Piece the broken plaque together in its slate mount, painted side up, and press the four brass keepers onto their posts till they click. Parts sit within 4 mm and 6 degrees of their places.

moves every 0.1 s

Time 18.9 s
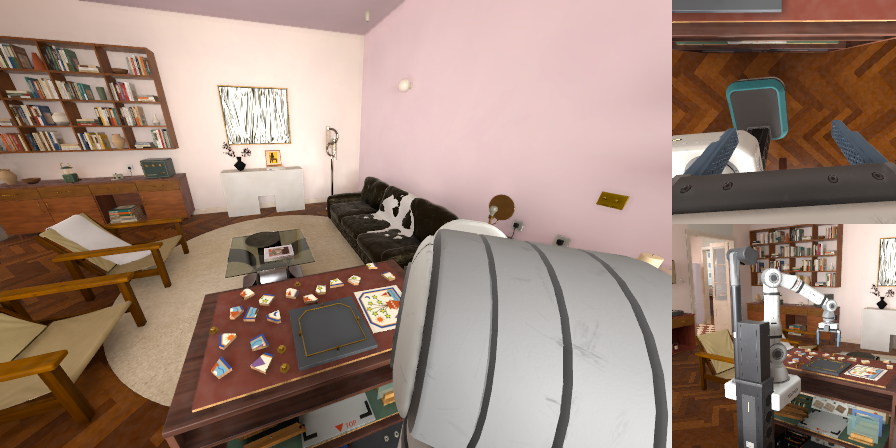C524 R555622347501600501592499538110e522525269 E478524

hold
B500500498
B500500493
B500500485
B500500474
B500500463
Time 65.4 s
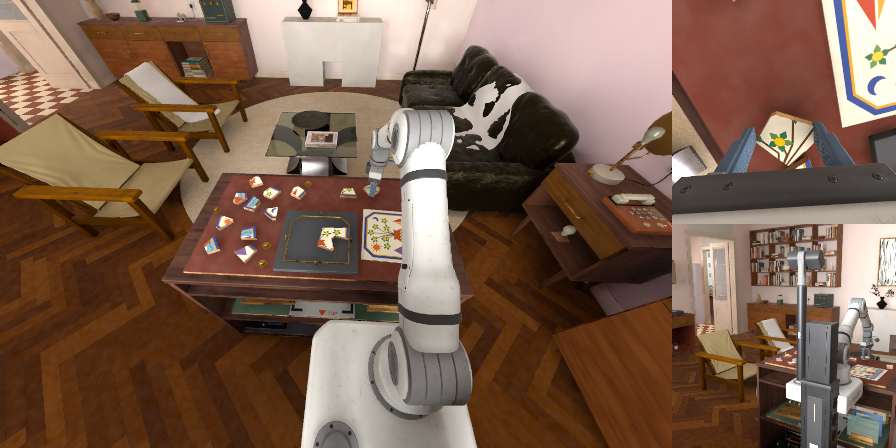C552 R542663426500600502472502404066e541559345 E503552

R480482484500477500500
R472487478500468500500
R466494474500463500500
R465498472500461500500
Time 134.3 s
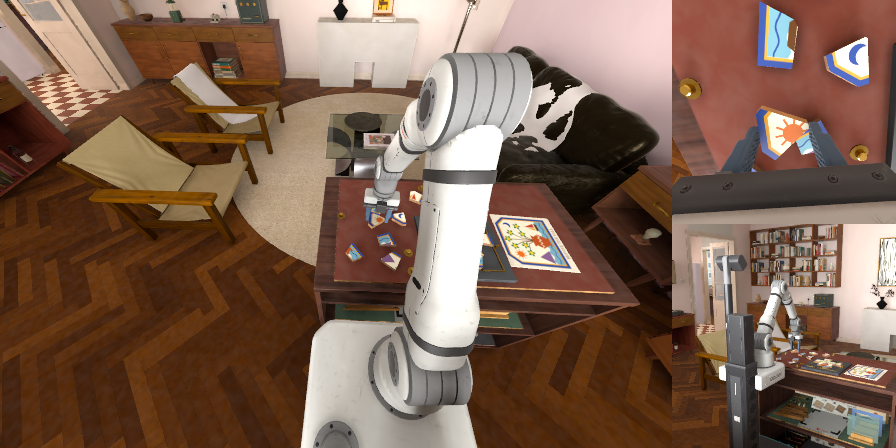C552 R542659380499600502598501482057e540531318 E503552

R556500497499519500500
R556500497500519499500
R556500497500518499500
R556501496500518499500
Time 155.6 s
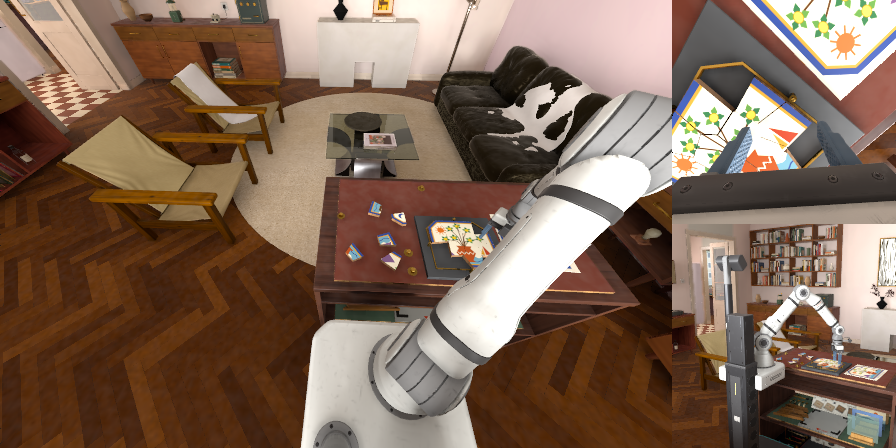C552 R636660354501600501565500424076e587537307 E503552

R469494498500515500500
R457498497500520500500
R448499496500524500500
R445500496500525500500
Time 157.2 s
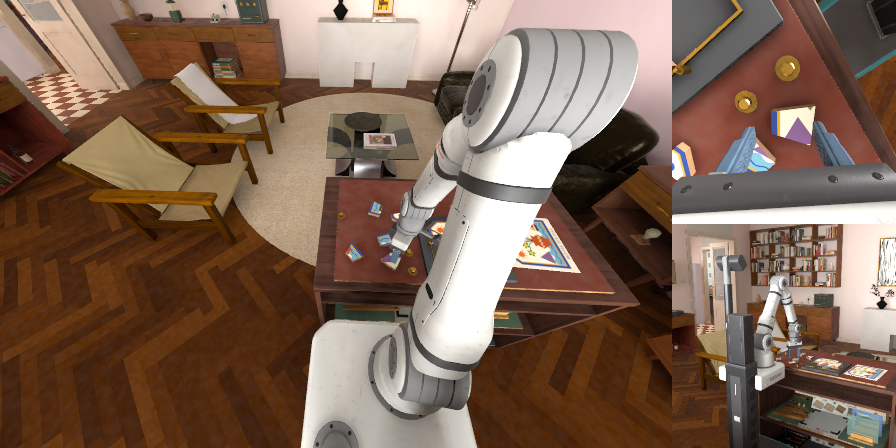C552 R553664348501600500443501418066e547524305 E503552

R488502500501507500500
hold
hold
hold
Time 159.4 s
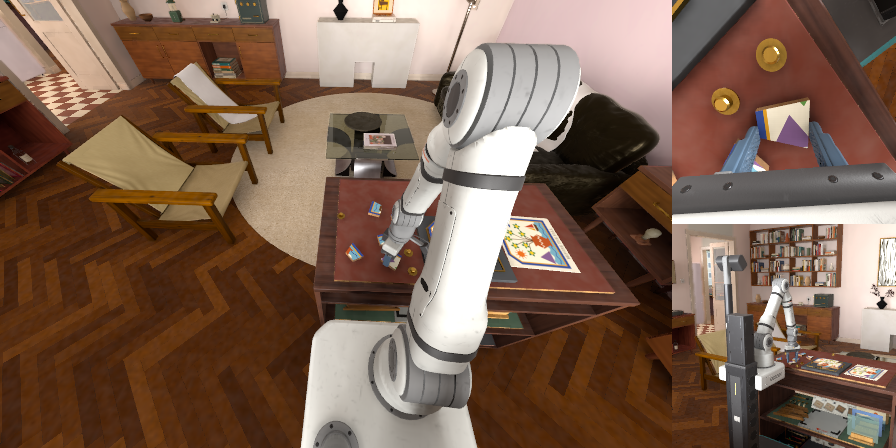C552 R550672348500600500439500421057e546528313 E503552

R500496500
R500491500
R500485499
R501481499
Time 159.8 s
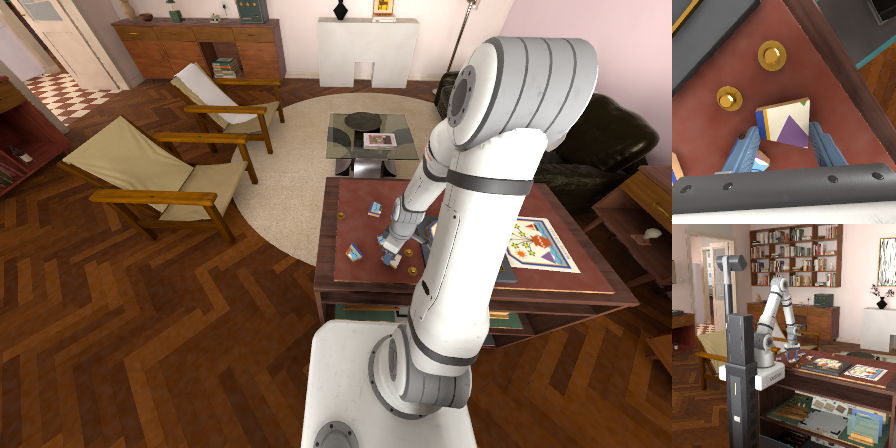C552 R550668348500600501439500421057e546526309 E503552

R504478500500494500500
R509478501500487500500
R516483502500477500500
R522488503500468500500
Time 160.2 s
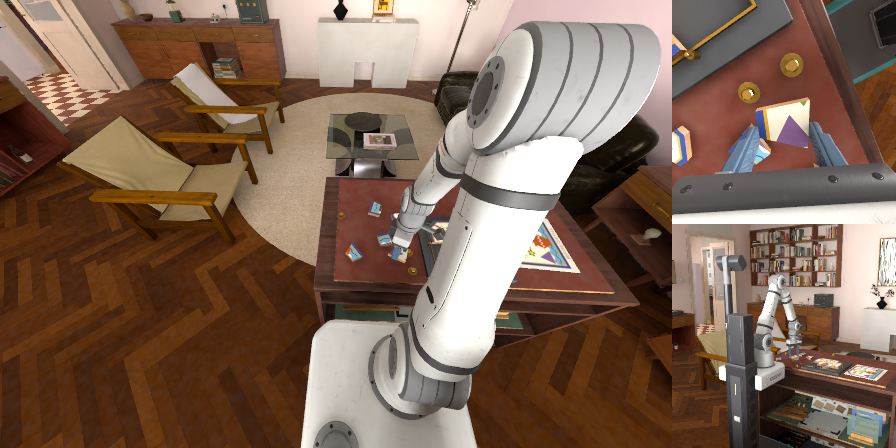C552 R554660349500600501460500408057e546522301 E503552

R526494504500463500500
R528498503500461500500
R529500503500461500500
R529500503501461500500
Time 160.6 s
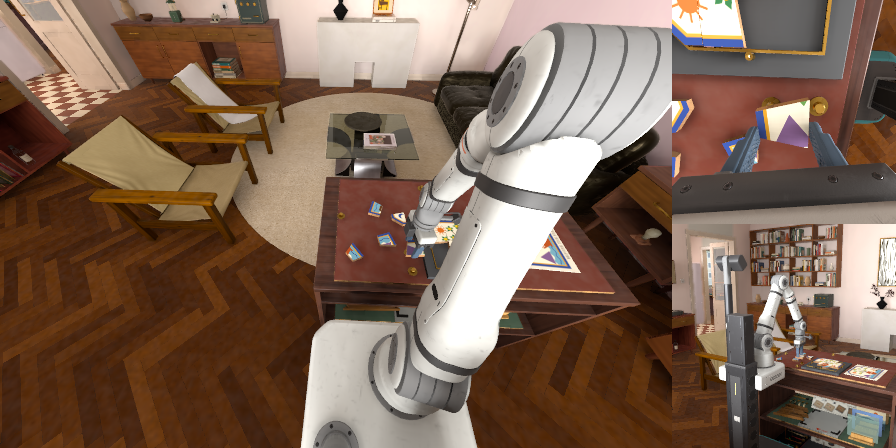C552 R566659350499600500514501401057e551522301 E503552

R529500503501460500500
R529500504500460499500
R529501504500460499500
R528502504500460499500
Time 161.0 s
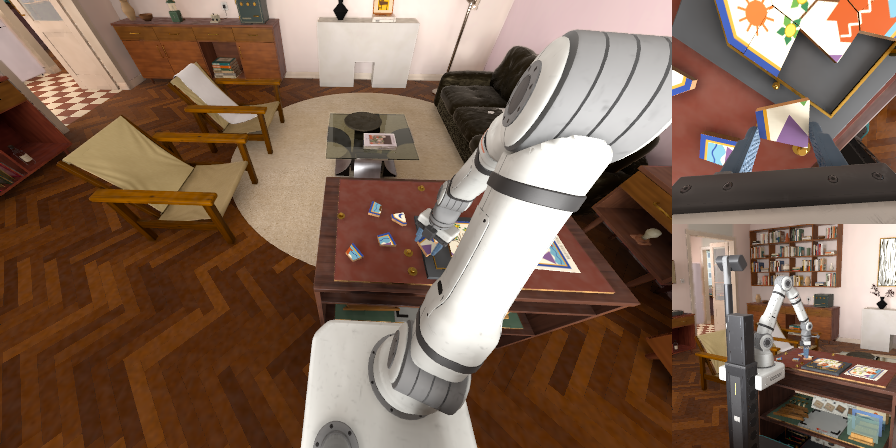C552 R578659351500600501566501425057e557524302 E503552

R528503502500460500500
R528504503500461500500
R528505503500462499500
R525505503500464499500
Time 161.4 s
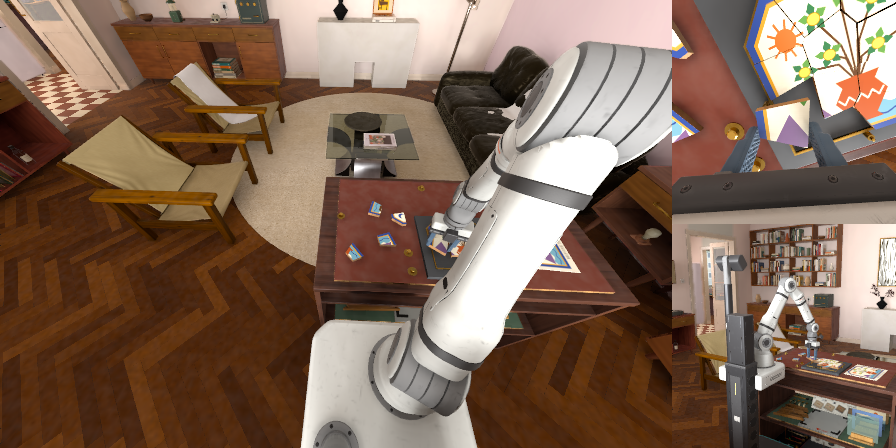C552 R590661352500600500596500472057e563526305 E503552

R519503502501472499500
R513502501501481500500
R506501501500490500500
R502500501
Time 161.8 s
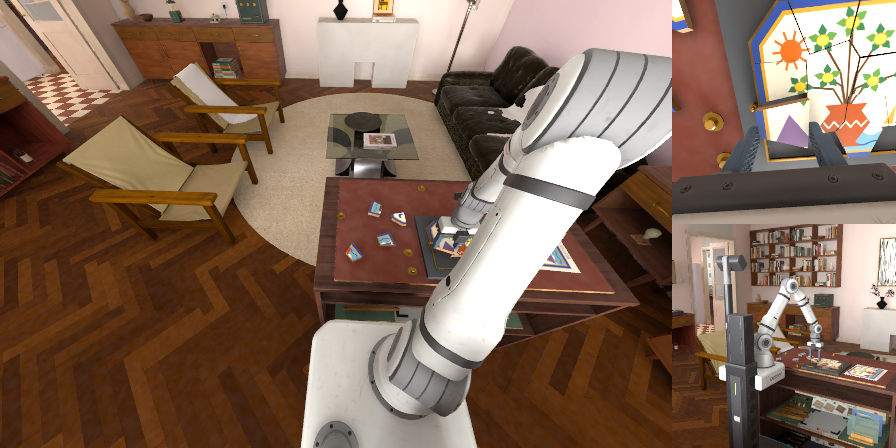C552 R595662353500600501600500495057e567528306 E503552

hold
hold
R499502499
R499505499
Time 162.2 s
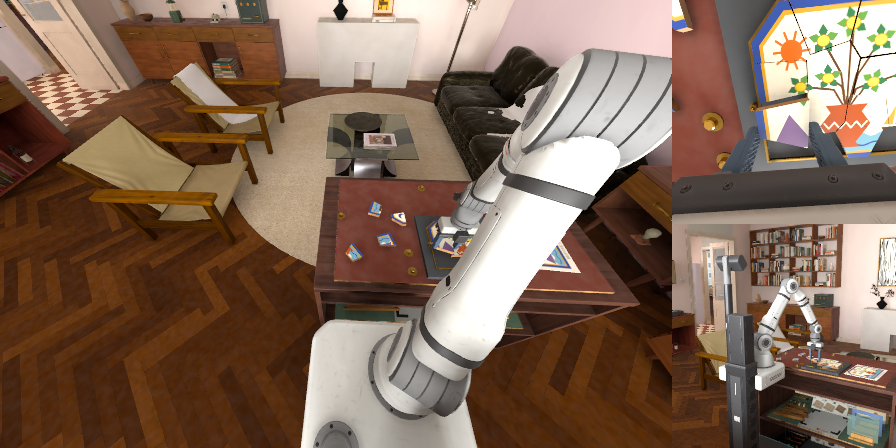C552 R595663353500600501600500495057e567528306 E503552

R499506500501500500500
R500506500
R500506500
R500506500
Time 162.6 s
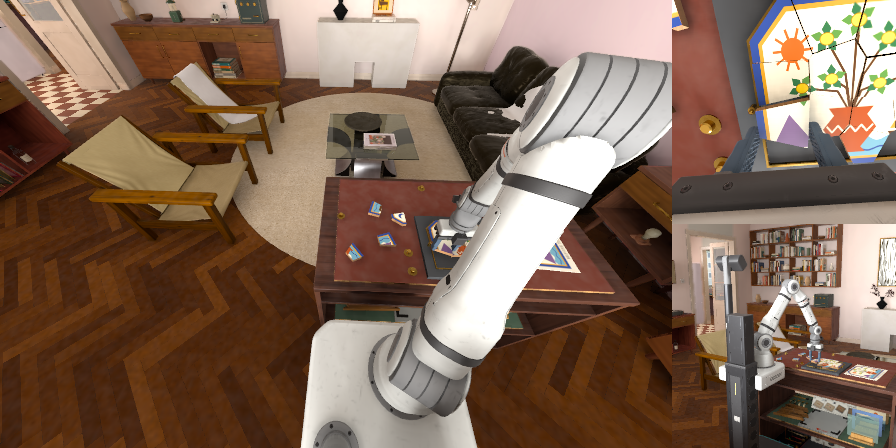C552 R595665353500600502600500495057e568529308 E503552

R501505501
R501504501
R501503501
R500502500
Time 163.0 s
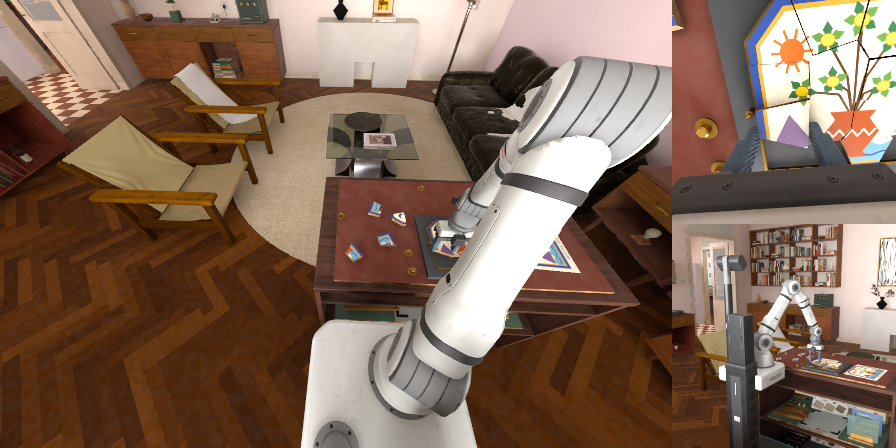C552 R595667353500600502600500495057e569530309 E503552

R500501500
R500501499500499500510
R500500500500499500504
hold
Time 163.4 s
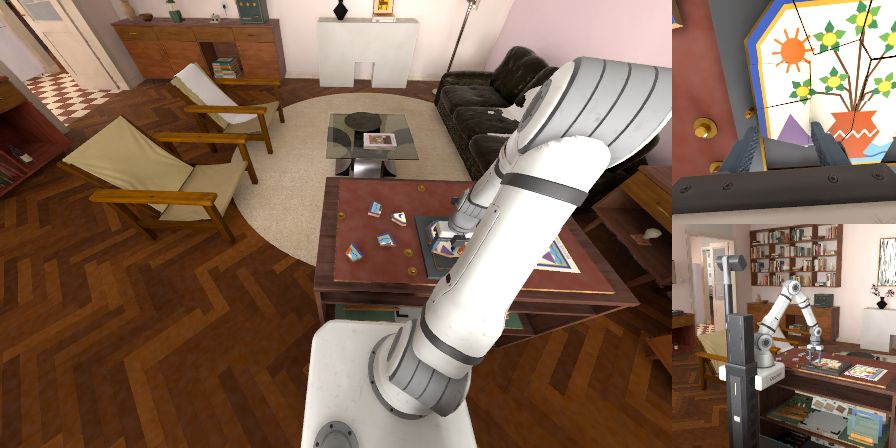C552 R595667353500600502600500496065e569530310 E503552

hold
hold
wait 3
R500496500
R500492500
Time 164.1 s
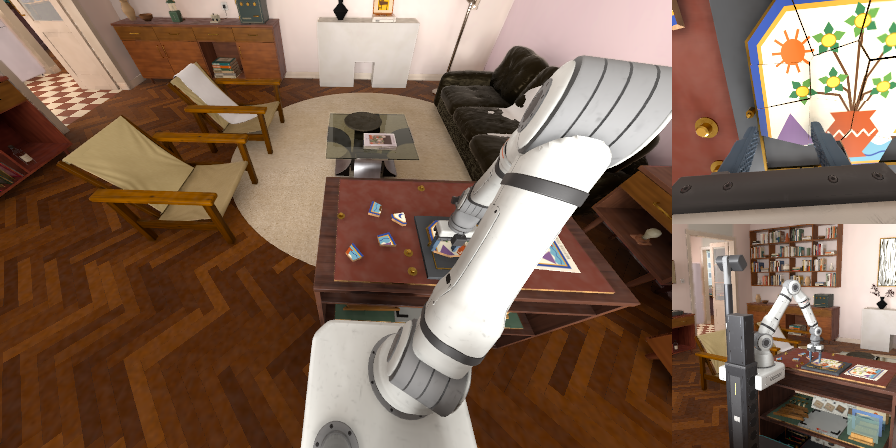C552 R595666353500600502600500496061e569530309 E503552

R500486500
R500482500
R495483505500501500500
R488488512500503500494
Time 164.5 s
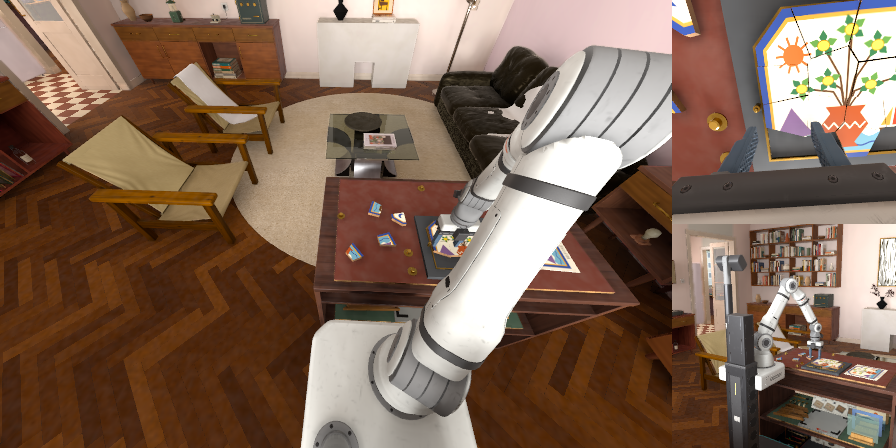C552 R593660355501600502600500495061e566527306 E503552

R478495522499504500500
R471499530499505500500
R465500535500506500500
R463500537501506500500
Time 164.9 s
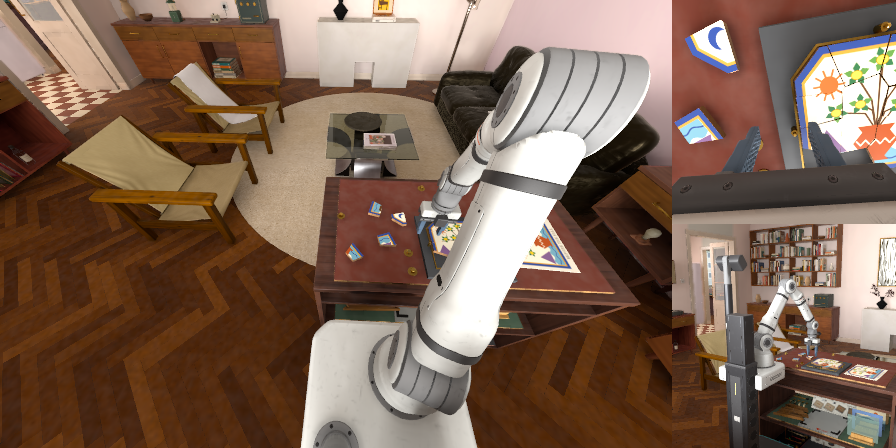C552 R581659368501600501599499487055e560529310 E503552

R462500538500506500500
R462500539500506501500
R462502539500506501500
R462504538501506500500
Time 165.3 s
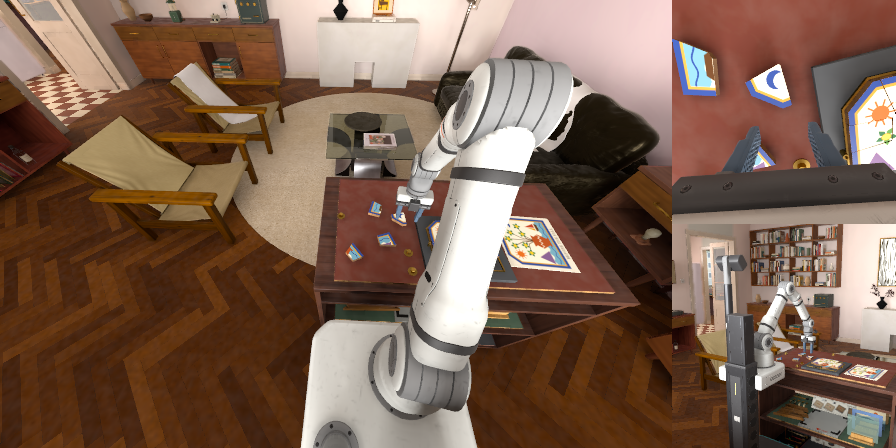C552 R565660384501600501598500479055e553533320 E503552

R462507538501506500500
R462508538500506501500
R464509537500506501500
R467510534500506500500
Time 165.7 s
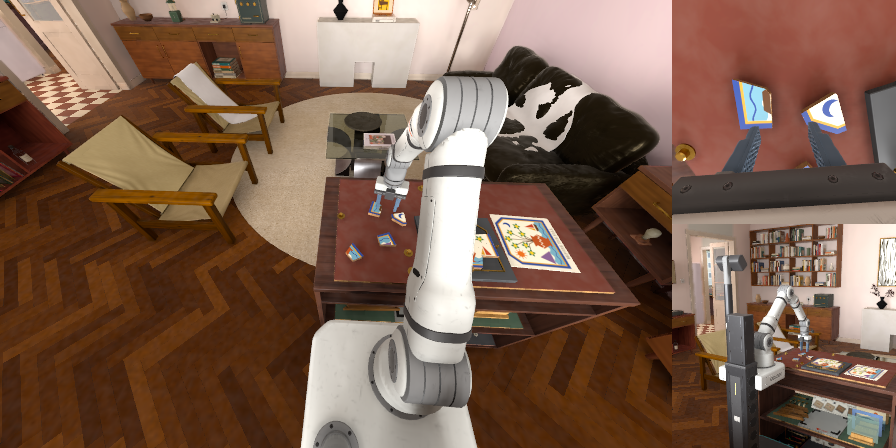C552 R549663400500600501595500470055e546540330 E503552

R475508525501504500500
R484505517501503500500
R492501508
hold
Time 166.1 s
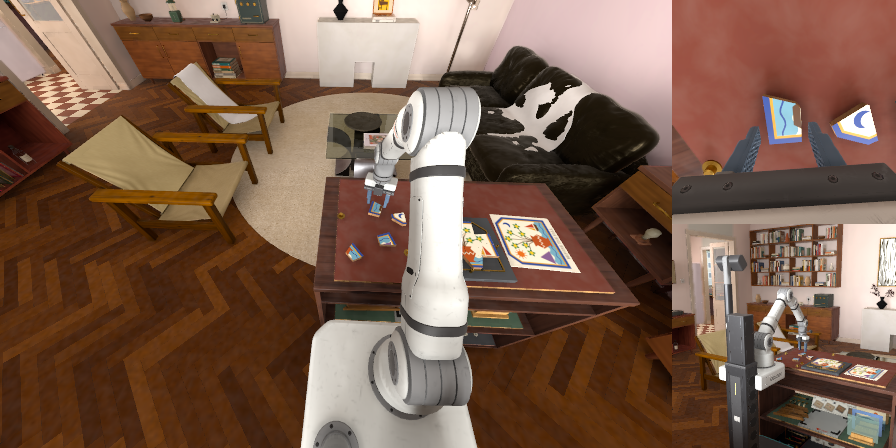C552 R543665406501600501594500466055e542546335 E503552

hold
hold
hold
R501503500
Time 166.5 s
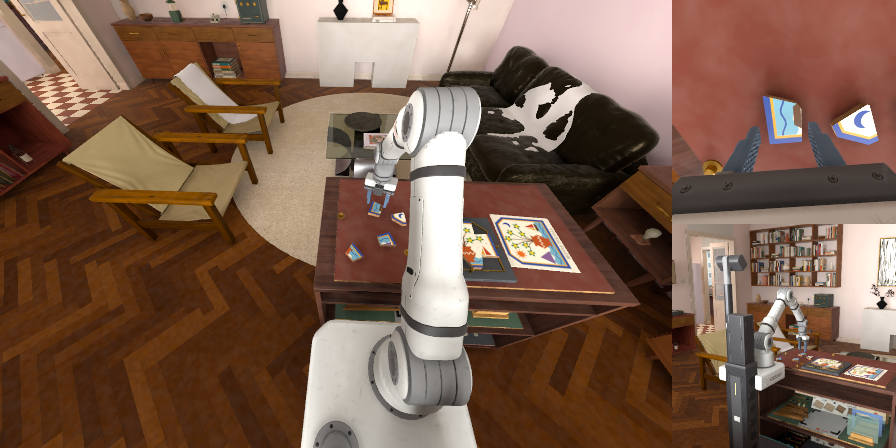C552 R543665406501600501594500466055e542545335 E503552

R501507500500500501500
R501510500
R500512500
R500512499
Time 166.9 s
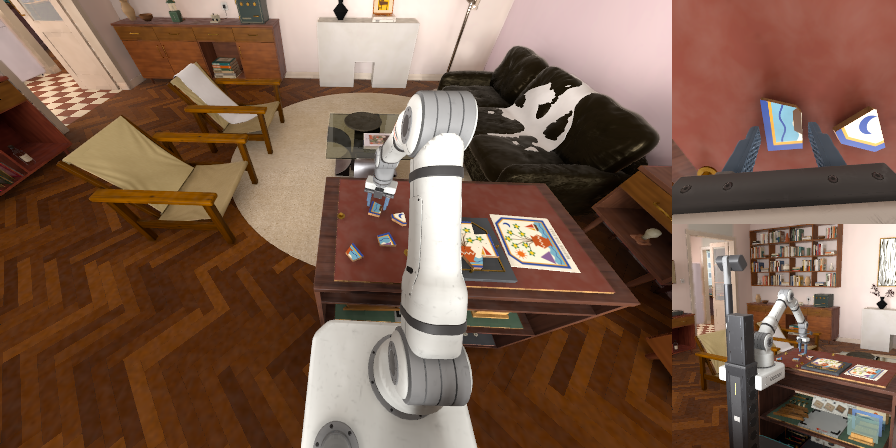C552 R544669406500600501594501466055e542547337 E503552

R500510499
R500506500
R500504500
hold
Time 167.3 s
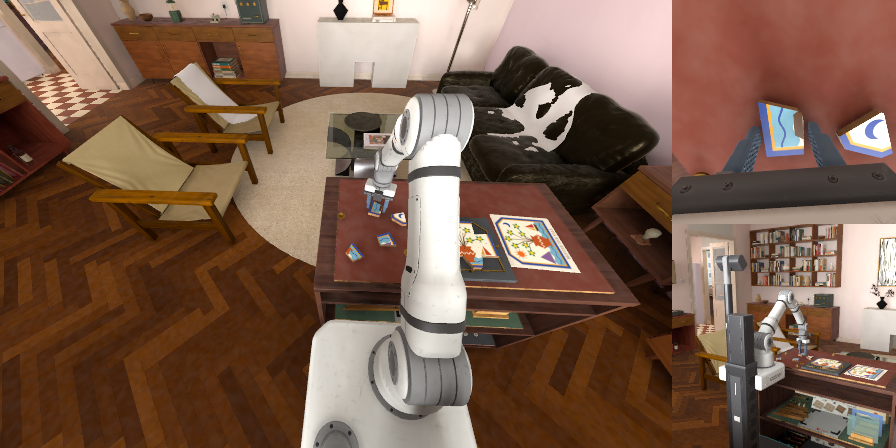C552 R544672406500600501594501466055e542549338 E503552

hold
R500500500500500500488
hold
hold
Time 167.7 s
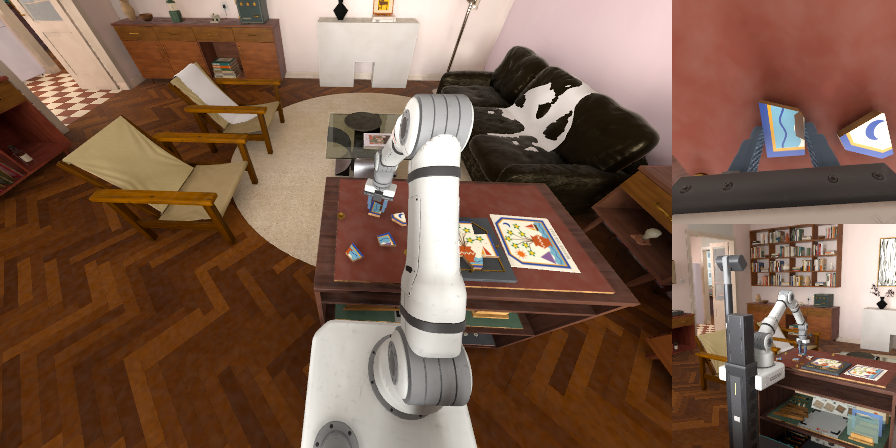C552 R544672406500600501594501466047e542549338 E503552

hold
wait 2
R500496499
R500491499
R500484500
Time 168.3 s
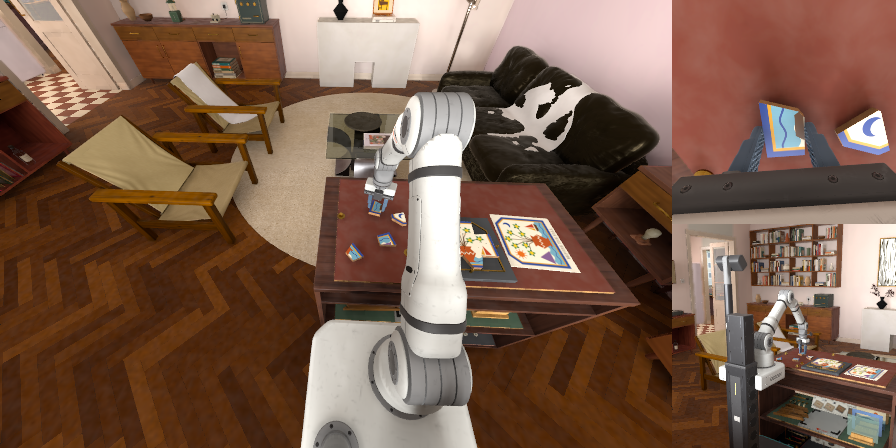C552 R544670406500600501594501466047e542548338 E503552

R501480500500499500500
R506478496500496500500
R514479490500491500500
R526482481500484500500
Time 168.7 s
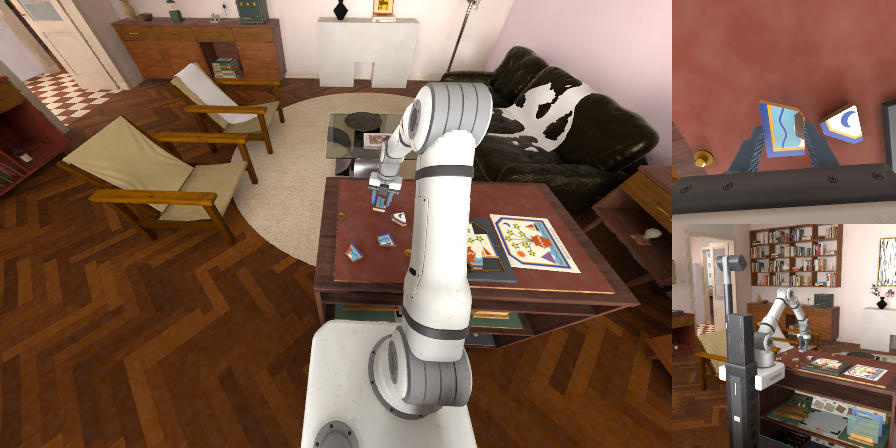C552 R547661403500600501597501475047e543543333 E503552

R536488474500479500500
R542494470500475500500
R544498468500474500500
R545499467500473500500
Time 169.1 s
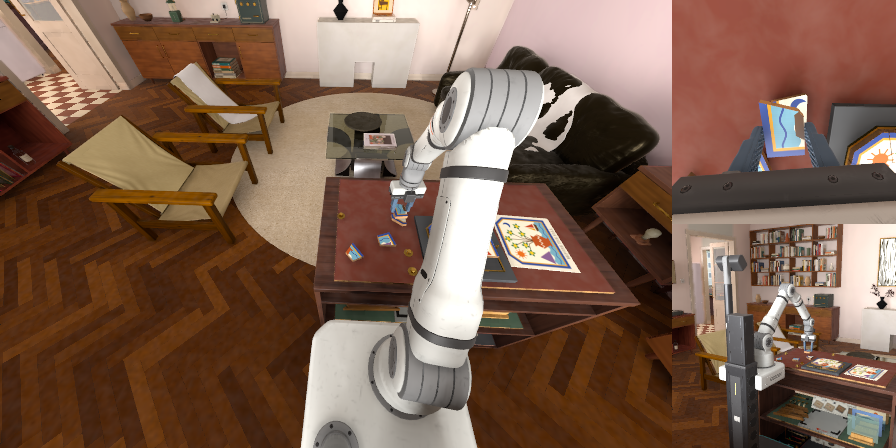C552 R565659390499600501599501511047e551537325 E503552

R546499467500473499500
R546500467500473499500
R545500467500474499500
R545500467499474500500
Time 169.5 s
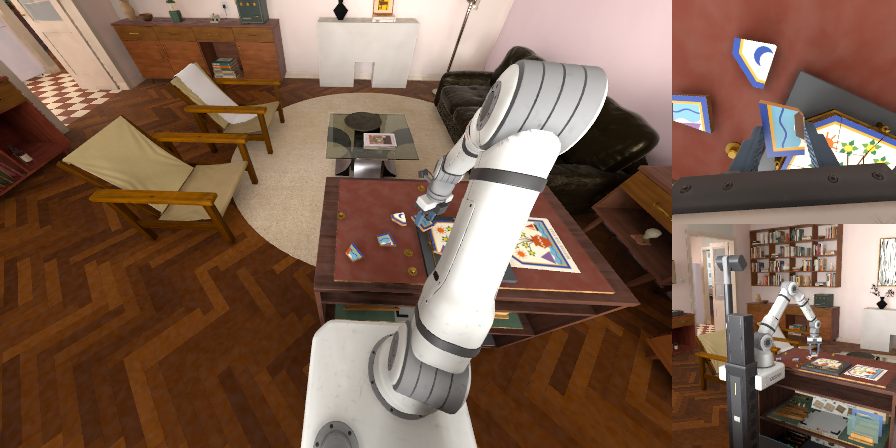C552 R584659376500600501588500547047e560533317 E503552

R545499467499473499500
R546499468500473499500
R546500468500473499500
R546500468500473500500
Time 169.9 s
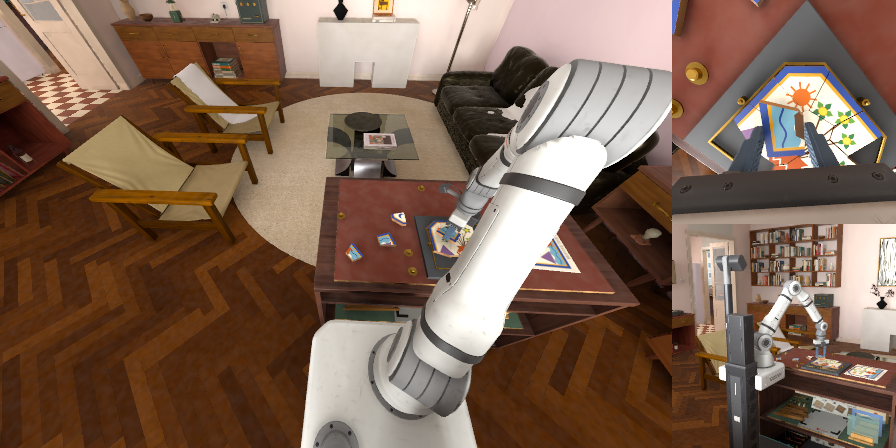C552 R604659363500600501563499577047e569531311 E503552

R545501467500473500500
R545503467500473499500
R545504467500473499500
R543505469500474499500
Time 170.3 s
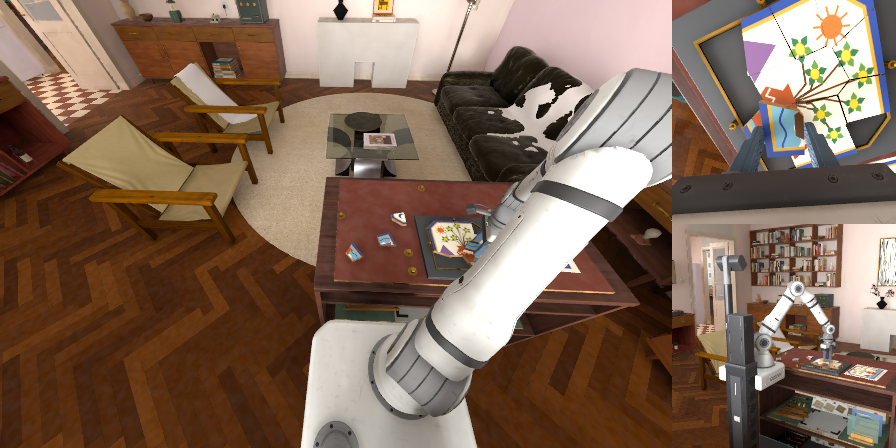C552 R623660349500600501529499596047e579532304 E503552

R540505472500476499500
R530504479499481499500
R520502486499487499500
R509500493
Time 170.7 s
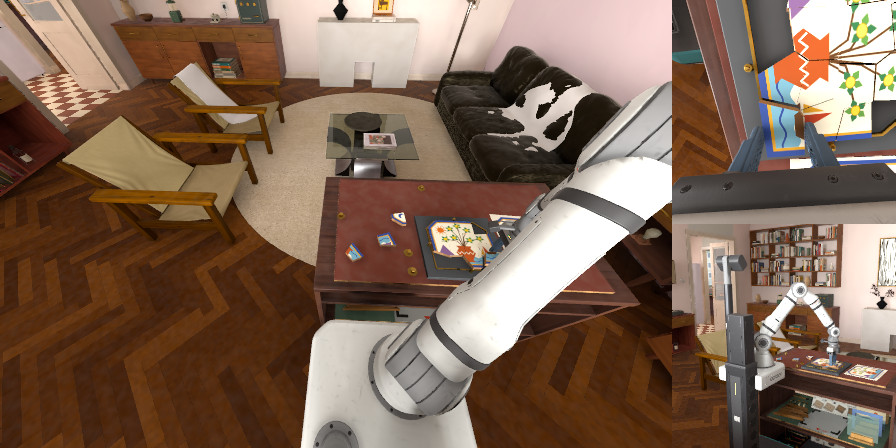C552 R634662341501600500506500600047e586534301 E503552

R503500498500498500500
hold
hold
R499502500
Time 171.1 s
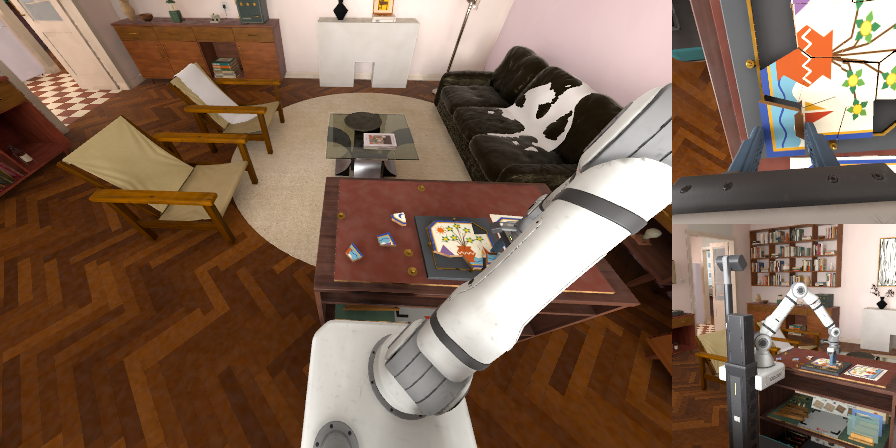C552 R634662341501600500505500600047e586534301 E503552

R499504500499500500500
R500506500
R500507500
R500507500
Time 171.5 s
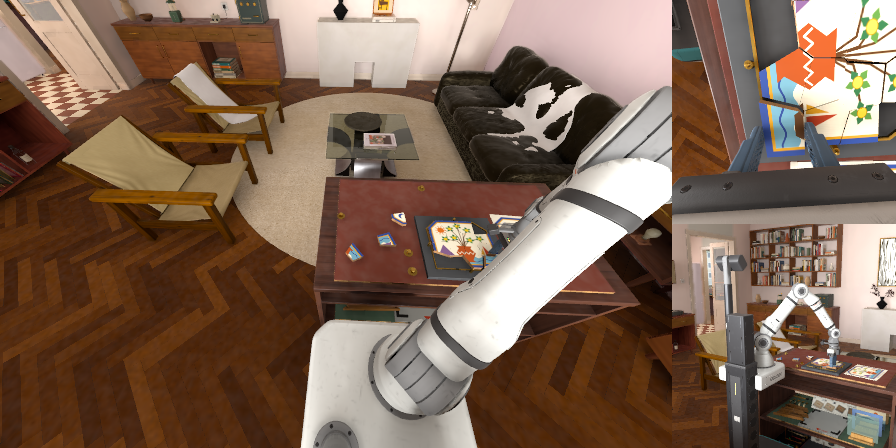C552 R634665340501600499505501600047e587535302 E503552

R500506500
R499505501
R499504501
hold
